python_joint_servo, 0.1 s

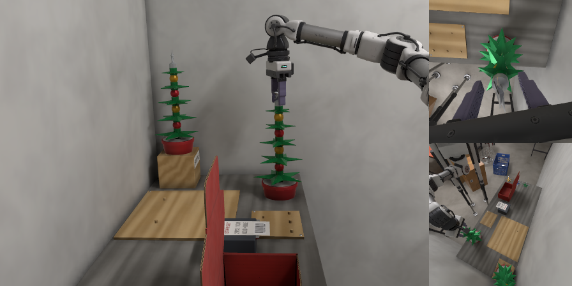R joints 48 106 -81 70 -78 104 -34, 827 -118 309, 0 0 -100, 85 -53 0, 56. Torso joints 663. Base. Camera -64 919 512, 74 -63 -24, -66 -75 -4
arm.servo_j([0.834, 1.847, -1.410, 1.217, -1.359, 1.815, -0.586])
arm.gripper.move(0.056)
torso.move(0.663)
base.move(0.000, 0.000, 0.000)

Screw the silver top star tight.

arm.servo_j([0.835, 1.844, -1.405, 1.218, -1.364, 1.818, -0.682])
arm.gripper.move(0.016)
